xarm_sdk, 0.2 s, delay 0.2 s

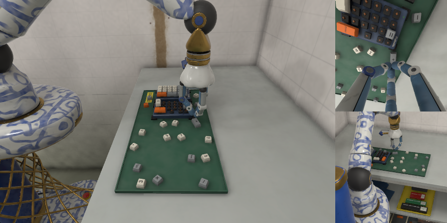R 614 -7 57, 0 -1 -100, 98 -20 0, 2, tips 0 -7 148, 9 5 147, -8 5 147. Base. Camera 554 -497 372, -4 84 -54, 100 3 -3
arm.set_servo_cartesian([613.9, -7.2, 57.2, 179.9, 0.4, 78.3])
arm.set_gripper_position(10)
arm.move_thumb(0.0, -7.4, 147.6)
arm.move_index(8.6, 5.2, 147.1)
arm.move_middle(-7.7, 4.7, 147.3)
base.move(0.0, 0.0, 0.0)

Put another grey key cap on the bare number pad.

arm.set_servo_cartesian([617.7, -8.0, 56.9, 179.9, 0.9, 77.3])
arm.set_gripper_position(222)
arm.move_thumb(0.0, -26.0, 147.1)
arm.move_index(23.3, 13.3, 146.7)
arm.move_middle(-23.5, 13.2, 146.8)
